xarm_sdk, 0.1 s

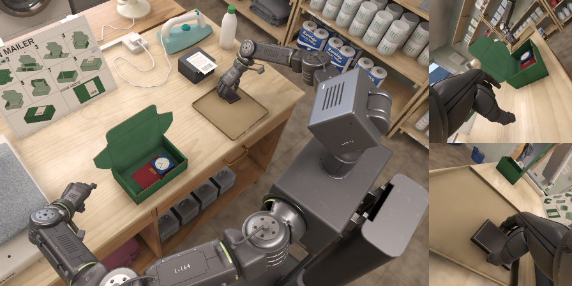R 567 -342 876, 0 0 -100, 17 98 0, 54, tips 13 7 105, 18 73 105, 4 73 105, -11 73 102, -23 69 93. L 554 361 978, 22 -26 -94, -30 90 -31, 40, tips 12 -3 105, 13 -75 105, 5 -37 62, -8 -34 55, -18 -33 50. Base. Camera 49 502 1945, 31 -47 -83, -76 -65 9
right.set_servo_cartesian([567.1, -342.0, 876.1, -179.9, 0.0, 170.0])
right.set_gripper_position(565)
right.move_thumb(12.9, 6.9, 104.8)
right.move_index(17.9, 73.1, 105.3)
right.move_middle(3.6, 73.2, 104.7)
right.move_ring(-10.7, 72.5, 102.3)
right.move_little(-22.6, 68.6, 93.1)
left.set_servo_cartesian([554.4, 360.5, 978.1, -161.6, 6.8, -159.4])
left.set_gripper_position(425)
left.move_thumb(12.3, -3.1, 104.6)
left.move_index(12.6, -75.3, 105.5)
left.move_middle(5.3, -36.6, 62.2)
left.move_ring(-8.1, -34.1, 55.4)
left.move_little(-17.6, -32.9, 50.2)
base.move(0.0, 0.0, 0.0)

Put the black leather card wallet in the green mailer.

right.set_servo_cartesian([567.0, -341.3, 883.2, -180.0, 0.0, 170.0])
right.set_gripper_position(408)
right.move_thumb(13.3, 25.4, 102.8)
right.move_index(17.7, 62.0, 104.7)
right.move_middle(3.6, 69.1, 104.5)
right.move_ring(-10.6, 69.6, 102.3)
right.move_little(-23.1, 70.7, 91.8)
left.set_servo_cartesian([554.4, 360.4, 978.1, -161.6, 6.8, -159.4])
left.set_gripper_position(422)
left.move_thumb(12.4, -3.2, 104.7)
left.move_index(12.7, -75.4, 105.7)
left.move_middle(5.3, -36.7, 62.7)
left.move_ring(-8.1, -33.7, 55.4)
left.move_little(-17.3, -32.9, 50.4)
base.move(0.0, 0.1, 0.0)
